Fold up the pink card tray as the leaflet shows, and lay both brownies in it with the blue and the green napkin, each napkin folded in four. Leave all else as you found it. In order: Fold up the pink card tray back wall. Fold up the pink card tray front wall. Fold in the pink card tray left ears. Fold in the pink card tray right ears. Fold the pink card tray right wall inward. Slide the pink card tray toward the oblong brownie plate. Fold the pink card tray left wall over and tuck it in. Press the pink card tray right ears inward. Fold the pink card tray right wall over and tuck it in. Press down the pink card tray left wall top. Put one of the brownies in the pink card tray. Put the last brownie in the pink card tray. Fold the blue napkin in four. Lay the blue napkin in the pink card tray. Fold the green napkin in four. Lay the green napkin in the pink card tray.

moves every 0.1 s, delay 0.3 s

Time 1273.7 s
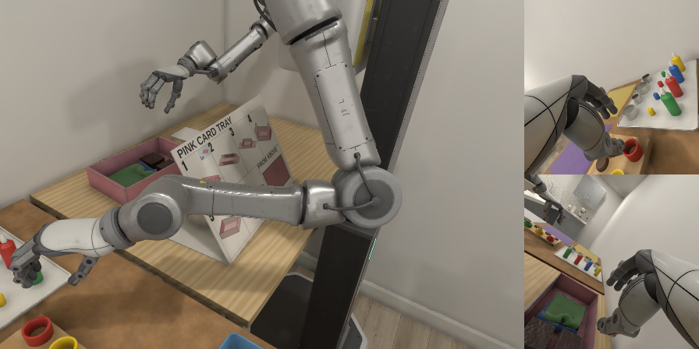C533 R430607505469587461446450432059t512513634i525588635m507589635r488589631e525546588 L422620350458591494590542514044t514479634i525419635m507419635r489418632e552585371

hold
hold
hold
hold
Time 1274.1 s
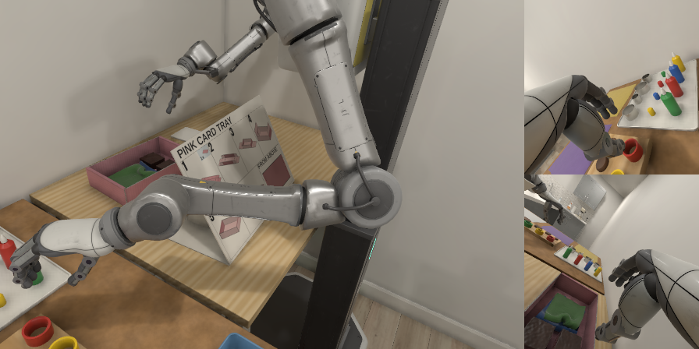C533 R430607505469587461446450432078t511504634i525598636m507598635r488599631e525546588 L422620350458591494590542514044t514479634i525419635m507419635r489418632e552585372

hold
hold
hold
hold
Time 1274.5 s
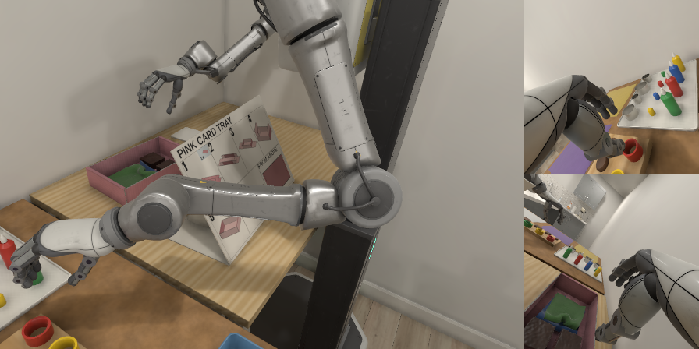C533 R430608505469587461446450432079t511503634i525599636m507598635r488599631e525546588 L422620350458591494590542514044t514479634i525419635m507419635r489418632e552585372

hold
hold
hold
hold
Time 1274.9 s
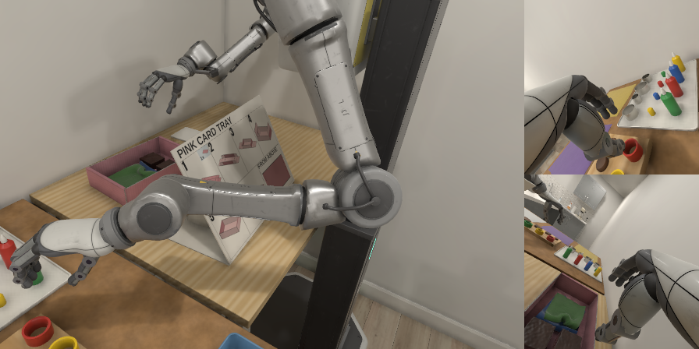C533 R430608505469587461446450432079t511503634i525599636m507598635r488599631e525546588 L422620350458591494590542514044t514479634i525419635m507419635r489418632e552585372

done
